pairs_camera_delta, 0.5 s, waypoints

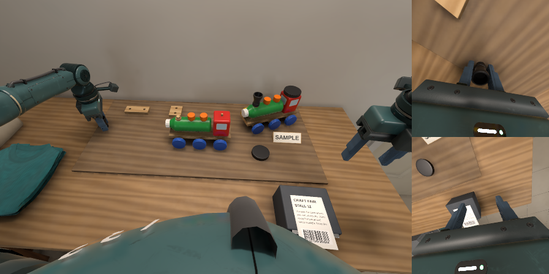R 350 43 410, 1 65 76, 99 12 -12, 67. L -384 -48 711, 0 65 76, 34 71 -61, 30. Base. Head 10 49. Camera 526, 0 -66 -75

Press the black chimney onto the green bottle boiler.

R: position x=+0 y=+0 z=+0 | L: position x=+56 y=-31 z=-49 rotation rx=-0.2 ry=+0.3 rz=-0.1 grip=-30 | base forward=+0 left=+0 turn_left=+0.0 | head pan=-0.1 tilt=+0.0
